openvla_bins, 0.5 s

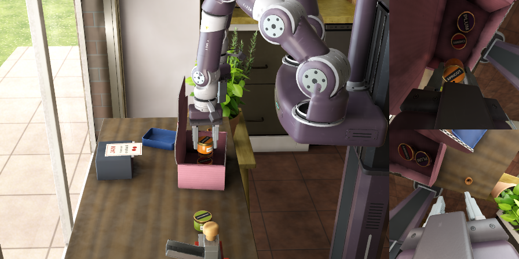R 75 -114 1676, 1 88 47, -49 -40 77, 50. L 32 42 1488, 0 88 47, 100 -4 8, 47. Base. Camera 871, 0 -88 -47

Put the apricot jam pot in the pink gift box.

128 128 128 128 128 128 136 125 167 142 128 128 128 98 128 128 128
